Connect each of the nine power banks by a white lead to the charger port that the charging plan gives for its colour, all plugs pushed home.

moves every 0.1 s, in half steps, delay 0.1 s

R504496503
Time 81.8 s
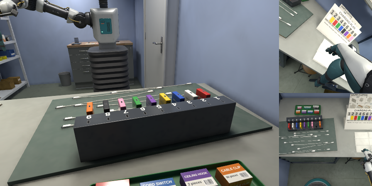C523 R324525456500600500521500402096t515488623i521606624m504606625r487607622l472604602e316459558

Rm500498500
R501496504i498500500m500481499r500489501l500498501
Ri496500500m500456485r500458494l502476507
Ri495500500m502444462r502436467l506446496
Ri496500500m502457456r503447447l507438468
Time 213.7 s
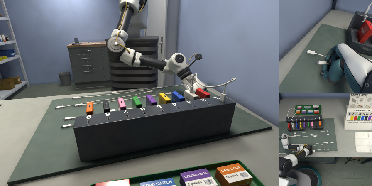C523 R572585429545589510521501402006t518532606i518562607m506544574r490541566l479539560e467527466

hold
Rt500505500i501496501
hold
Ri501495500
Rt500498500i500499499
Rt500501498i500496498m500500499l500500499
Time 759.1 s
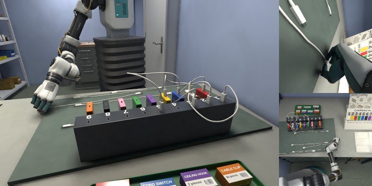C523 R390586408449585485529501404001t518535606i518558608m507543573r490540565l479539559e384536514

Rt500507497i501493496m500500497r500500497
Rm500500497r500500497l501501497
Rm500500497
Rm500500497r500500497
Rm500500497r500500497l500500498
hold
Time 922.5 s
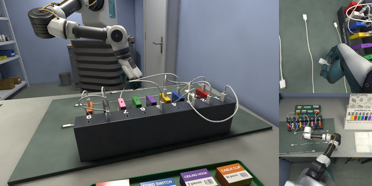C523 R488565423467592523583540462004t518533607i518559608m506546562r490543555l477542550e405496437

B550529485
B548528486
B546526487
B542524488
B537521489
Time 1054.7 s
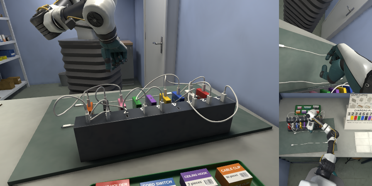C523 R471541402500600499516501599008t518530606i518564608m506543574r490540566l478539560e407496427

B469493517
B463491521
B458490524
B453489527
B449487530
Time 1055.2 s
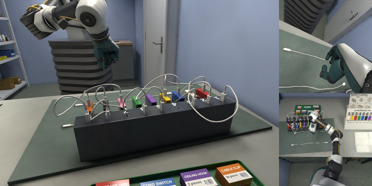C523 R461540407500600499508501600008t518530606i518564608m506543574r490540566l478539560e396496427

B445486532
B444486533
B442486533
B441485534
B441485534
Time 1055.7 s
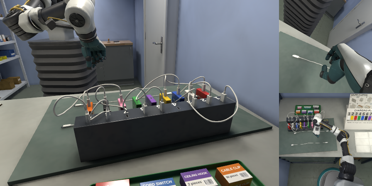C523 R446540413501600499496501600008t518530606i518564608m506543574r490540566l478539559e379497424

B444486532
B446487531
B449487530
B453488527
B458490524
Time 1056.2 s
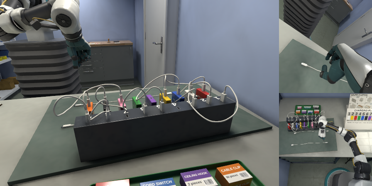C523 R431540417501600499484501599008t518530606i518564608m506543574r490540566l478539560e364496420

B464492521
B471493517
B478495512
B485497509
B493498505
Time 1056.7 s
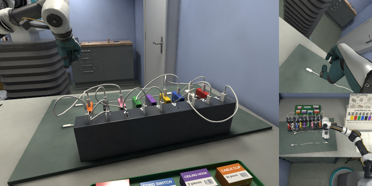C523 R423540418501600499477501597008t518530606i518564608m506543574r490540566l478539560e357497418

hold
hold
hold
hold
hold
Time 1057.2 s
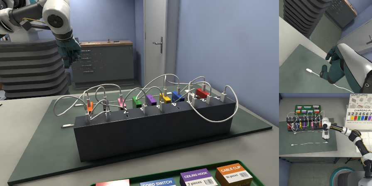C523 R423541418501600499477501597008t518530606i518564608m506543574r490540566l478539560e356496418

R503514494500502498500
R513536486501504496500
R519560483501504494500
R521576484
R516592491
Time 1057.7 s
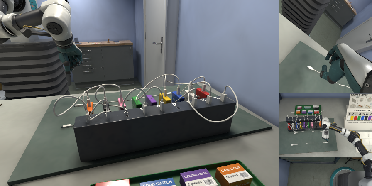C523 R426549415503600500479501598008t518530606i518564608m506543574r490540566l478539559e361503423

R510600502500498500500
R501590514500494502500
R498576522499492504500
R494554521497492504500
R492538519497492504500
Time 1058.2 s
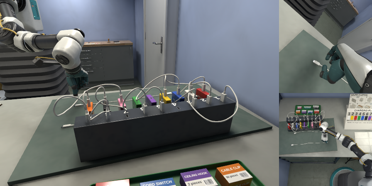C523 R428572416501600501475500597008t518530606i518564608m506543574r490540566l478539560e371510435

R493518513
hold
R498496502500500500500
hold
hold
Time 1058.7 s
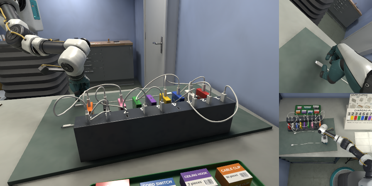C523 R428576418500600500473500596008t518530606i518564608m506543574r490540566l478539560e373511437

hold
hold
hold
R495494505
hold
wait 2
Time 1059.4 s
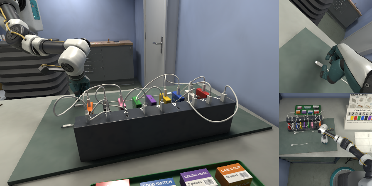C523 R427576418500600500473500596008t518530606i518564608m506543574r490540566l478539560e372511437

R498506502503500493500
R498516502505502487500
R498524502505502485500
R498524502504502489500
R497520504503500493500
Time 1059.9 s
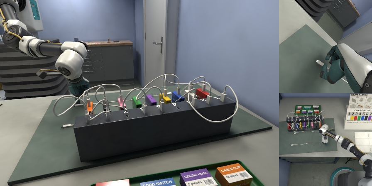C523 R428580418508600503473499596008t518530606i518564608m506543574r490540566l478539560e370512436

R497516506
R497510504
R497506504
hold
hold
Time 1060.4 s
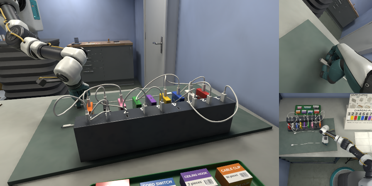C523 R428584418510599504473498596008t518530606i518564608m506543574r490540566l478539560e372512438

hold
Rt500505500i501495500
hold
R497496504
Ri500495500
Rt500497500i500499500
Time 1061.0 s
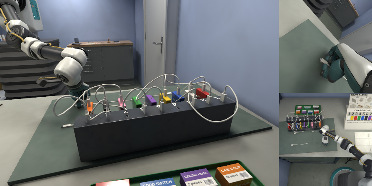C523 R428585418510599504473498596002t518535606i519559608m506543574r490540566l478539560e372512438

Rt500500499i500497498m500500499r500500499l501500499
Rt500504497i501495496m500500497r500500497l501500497
Rt501506497i501494496
Rt501506497i501493497m500500497r500500497
Rt500506497m500500497r500500497l501500497
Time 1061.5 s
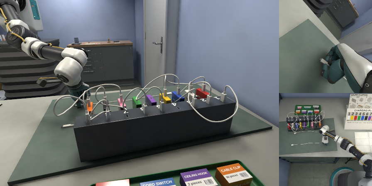C523 R428585418510599504473498596001t518534605i519558607m506543571r490540563l479539557e373512438

Rm500500497
Rt500507497m500500497r500500497
Rm500500497r500500497l500500498
hold
Rm500500497r500501497l500501498
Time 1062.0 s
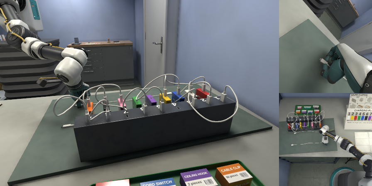C523 R428585419510599504473498596001t518534606i518558607m507543566r490540559l479539554e372512438

hold
R495492503
R495488503m500501499r499501499l500501499
R495484503
R497480504
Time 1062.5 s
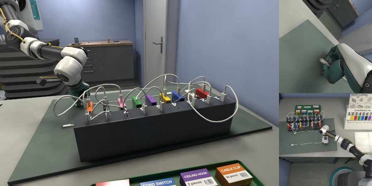C523 R428583419510599504473499596001t518534606i518557607m507544564r490541557l479541551e371512437

R497482504m500501499r500501499l500501499
hold
hold
R495494503
hold
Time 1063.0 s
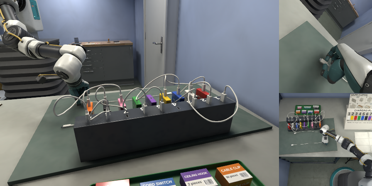C523 R428582419510599504473499596002t518534606i518557607m507545563r490542556l478542551e370513436

hold
hold
B499500500
B491499500
B479497500
B471497500
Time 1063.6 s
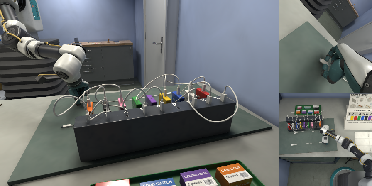C523 R427582418509599504473498596002t518534606i518557607m507545563r490542556l478542551e365513434

B474497499
B486498499
hold
R517502509
hold
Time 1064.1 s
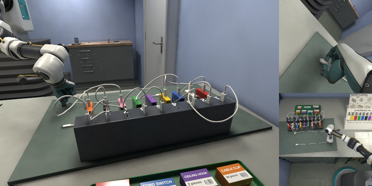C523 R416581415511599504474499596002t518534606i518557607m507545563r490542556l478542551e359512433

hold
hold
hold
hold
hold
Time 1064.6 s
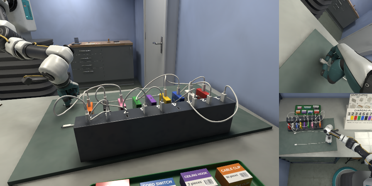C523 R417581415510599504473499596002t518534606i518557607m507545563r490542556l478542551e359512433

hold
hold
hold
hold
hold
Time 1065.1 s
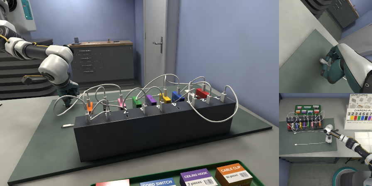C523 R417582416510599504473499596002t518534606i518557607m507545563r490542556l478542551e359512433

R493496507500502500500
R487496514498506502500
R479496523498510502500
R474496532497514504500
R464498538499518504500
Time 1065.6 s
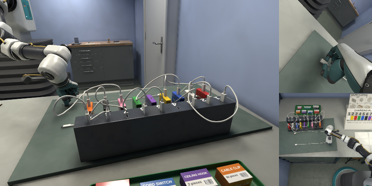C523 R415582418509600503478499598002t518534606i518557607m507545563r490542556l478542551e349515429

R459498547499520504500
R446498549499518504500
R434498547499512504500
R424498539500504502500
R422498528500496498500
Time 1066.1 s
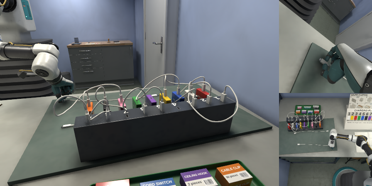C523 R402582429505600500491501600002t517534606i518557607m507545563r490542556l478542551e328509417

R424498514501492494500
R433498502503492493500
R445502498502494490500
R464506499502496490500
R480508500502496490500
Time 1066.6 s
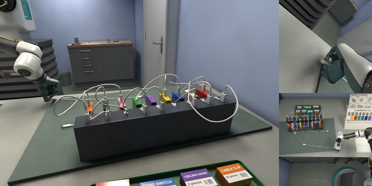C523 R386583432511599501486501599002t517534606i518557607m507545563r490542556l478542551e323487406

R492506500501498492500
R498504502501500494500
R500502502501500496500
hold
hold
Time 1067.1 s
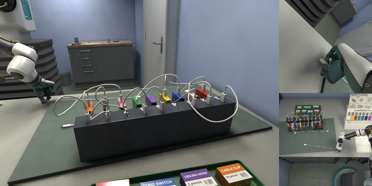C523 R384585431517599502485500599002t517534606i518557607m507545563r490542556l478542551e322485405

hold
hold
R502498502
R502498500
R502498500
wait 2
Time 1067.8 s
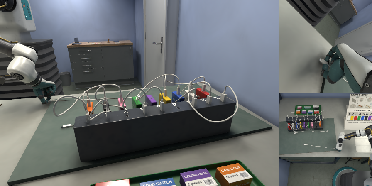C523 R384585431517599503485500599002t517534606i518557607m507545563r490542556l478542551e322487406

hold
hold
R498496502
Rt501505498i501494497r500501500
Rt500502499i500498499
Rt500499500i500501500r500499500
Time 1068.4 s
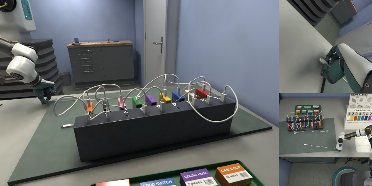C523 R384585431517599502485500599002t518534606i518557608m507545563r490543556l478542551e322486406

Rt500497500i500503500r500499500
Rt500495502i500504500
Rt500496500
Rt500499500i499503500m500499504r500500503l501498502
Rm500499506r500499503l501498505
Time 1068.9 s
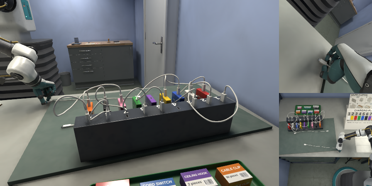C523 R384585431517599502485500599008t518530606i518562608m507545563r490542556l478541551e322486406

Rm500500507r500499507l500499504
Ri500501500m500500506l500499503
Rm500500506l500500503
Rm500499504r500499503l500500503
Rm500500502r500500502l500500503
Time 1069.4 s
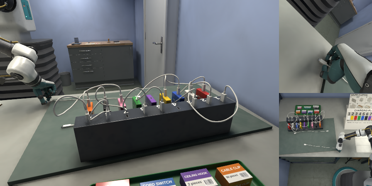C523 R384585431517599502485500599008t518531606i518564608m507544573r490540564l478540557e322486406

Rm500500501r500500502
R500498502499500504500
R502498502498502510500l500500501
R502498502497502518500
R502496502495504526500
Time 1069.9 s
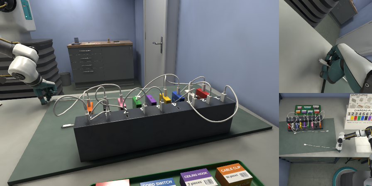C523 R384585431511599501486500599008t518531606i518564608m507543574r490540566l478539559e321491407

R502496502494504529500
R502498502492504533500
R504500503492504533500
R504504503494504529500
R502506502496502520500
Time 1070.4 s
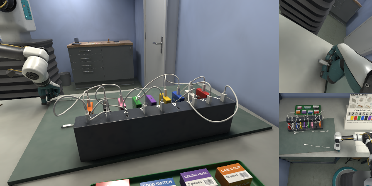C523 R384586431484599497489501599008t518531606i518564608m507543574r490540566l478540559e324510416

R500506502498500510500
R498504502
R498504502
hold
hold
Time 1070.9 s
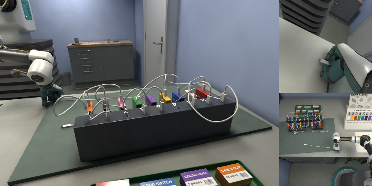C523 R383588431480598496489502599008t518531606i518564608m507543574r490540566l478540559e326514420

hold
R502498502
R502498502500498500500
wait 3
Rt500505500i501495500
hold
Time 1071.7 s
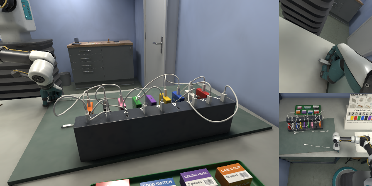C523 R384588431480598496488501599008t518531606i518564608m507543574r490540566l478540559e326514420

Ri500495500
Ri500495500
Rt500499499i500498499
Rt500502498i501496498m500500498r500500498l501500498
Rt501505496i502494496m500500497r500500497
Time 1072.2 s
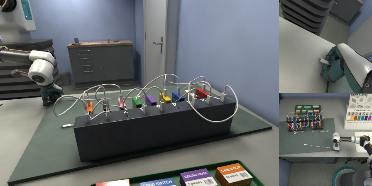C523 R384588431480598496488501599002t518534606i518558608m507544574r490540566l478540559e326514420

Rt501506497i501495497m500500497l501501497
Rt501507497i501493497m500500497r500500497
Rm500500497r500500497l500500498
Rm500500497l500500498
Rm500500497r500500497l500500498
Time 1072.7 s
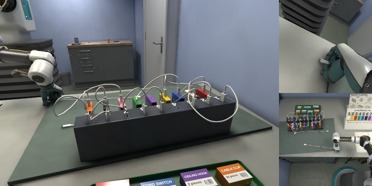C523 R384588431480598496488502599000t518535605i519557608m507544569r490540561l479540556e326514420

hold
Ri501493496m500500497r500501497l500501498
hold
R500496502m500500497l500501498
R500492502m500501498r499501498l500501498
R500488502
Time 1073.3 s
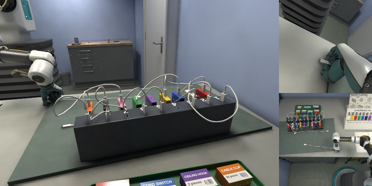C523 R384588431480598496488501599000t518535605i519557607m507544564r490541557l478541552e326514420

R500482502
R500480502
hold
hold
hold
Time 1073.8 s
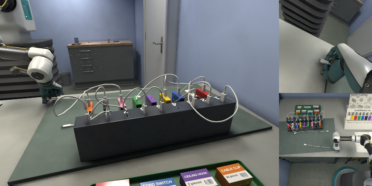C523 R384585431480598496488502599001t518535605i519557607m507545563r490542556l478542551e326511418

Rt501509497i502491495r500501500
Rt502516492i504484490r500501501l501499501
Rt503522487i505479485
Rt503522486r500501500
Rt503523486i505479485l500500499
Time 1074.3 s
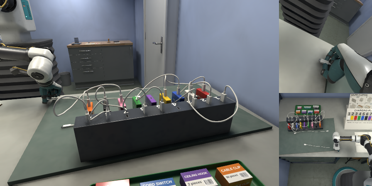C523 R384585431480598496488502599000t518536605i519556607m507545563r490543557l479541552e326511418

Rm500500499
hold
R500486502500502502500
R498466498500506502500
R497454485500514508500
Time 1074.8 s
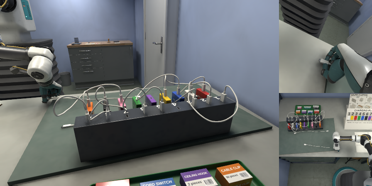C523 R384582431479598496490501599000t517536606i519556607m507545563r490543556l478541551e326509416

R495454471503528515500
R496458458506542521500
R501454451508550524500
R505452452508550522500
R508452457507546520500
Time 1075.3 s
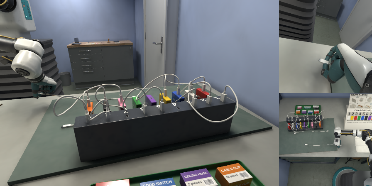C523 R383571421464593511524497597000t517536606i519556607m507545563r490543556l478541551e328495409

R508458467505536515500
R508466477504526509500
R505474487501518506500
hold
R500494502500502500500
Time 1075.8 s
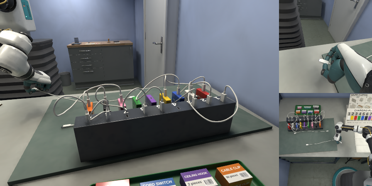C523 R384564415460589522544498590000t517536606i519556607m507545563r490543556l478541551e329488407

hold
hold
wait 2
R497496504
hold
hold
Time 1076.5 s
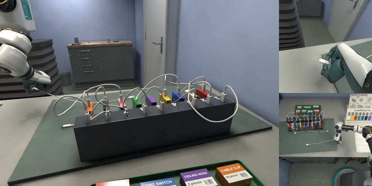C523 R384564416461589522544497590000t517536606i519556607m507545563r490543556l478541551e329488407

hold
B501500500
B504501499
B509502497
B515502495
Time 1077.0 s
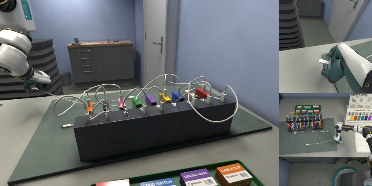C523 R385564416461589522544497590000t516536605i519556607m507545563r490543556l478541551e330488407

B520503494
B525504493
R501498504 B529504491
B533504490
B537505489
